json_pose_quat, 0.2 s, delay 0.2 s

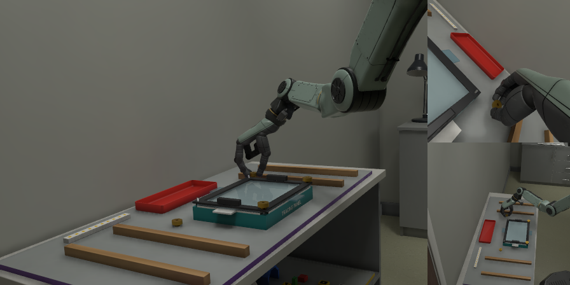R 483 -530 64, 0 1 -100, 99 -13 0, 16, tips 20 38 148, 31 73 149, 8 73 149, -13 52 68. Base. Camera 275 878 370, 22 -96 -15, -97 -22 -6
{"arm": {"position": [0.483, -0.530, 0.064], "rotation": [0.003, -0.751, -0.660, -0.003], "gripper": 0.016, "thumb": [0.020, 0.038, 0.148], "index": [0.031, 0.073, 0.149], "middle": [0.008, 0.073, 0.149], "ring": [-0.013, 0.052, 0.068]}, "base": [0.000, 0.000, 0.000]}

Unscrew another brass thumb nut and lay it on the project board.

{"arm": {"position": [0.483, -0.529, 0.032], "rotation": [0.000, -0.820, -0.573, -0.001], "gripper": 0.002, "thumb": [0.022, 0.054, 0.143], "index": [0.029, 0.065, 0.147], "middle": [0.008, 0.066, 0.146]}}
